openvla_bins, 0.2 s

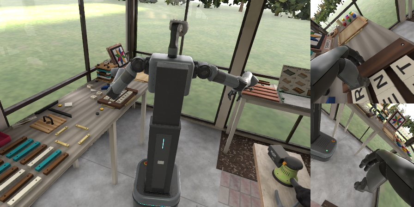R 713 -40 1764, -6 87 50, -94 -22 27, 44, tips 17 17 124, 26 77 125, 6 77 124, -13 40 67. L -309 -155 1909, -5 87 50, -37 45 -81, 42, tips 17 -18 123, 26 -76 124, 6 -76 124, -13 -42 57. Base. Camera 1744, 8 -86 -51

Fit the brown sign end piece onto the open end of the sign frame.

128 128 128 128 128 128 116 128 128 128 128 128 128 128 128 128 128 128 128 128 129 128 128 128 128 76 126 146 132 129 118 130 128 118 130 128 129 128 128 128 128
